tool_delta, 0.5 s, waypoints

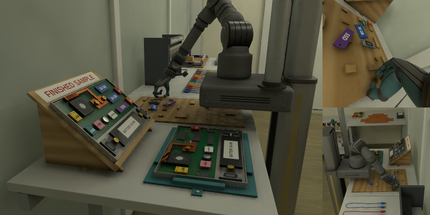R -1 356 1293, 0 100 0, -89 0 -45, 11, tips 15 23 91, 14 56 92, 5 36 62. Base. Camera 1124, 0 30 95, 100 1 0

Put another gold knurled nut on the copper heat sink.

R500500500500500498495t500501499i501494499m500500500
